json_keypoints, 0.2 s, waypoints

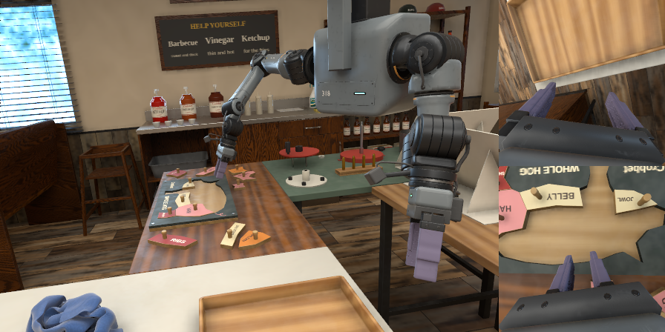R 282 -510 87, 36 -10 -93, -26 -97 0, 32. L 433 468 172, 34 13 -93, -73 -59 -35, 94. Base. Camera 911 740 487, -51 -82 -26, -83 55 -7
{"right": {"points": [238.5, -498.0, 198.3, 288.5, -485.3, 86.9, 275.1, -535.0, 87.2]}, "left": {"points": [392.4, 452.4, 284.0, 391.8, 434.3, 152.4, 475.1, 501.1, 192.2]}, "base": [0.0, 0.0, 0.000]}

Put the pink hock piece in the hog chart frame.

{"right": {"points": [188.1, -510.5, 197.3, 237.2, -494.8, 85.9, 226.8, -545.3, 86.2]}, "left": {"points": [392.6, 452.3, 284.2, 392.0, 434.4, 152.6, 475.3, 501.3, 192.5]}}
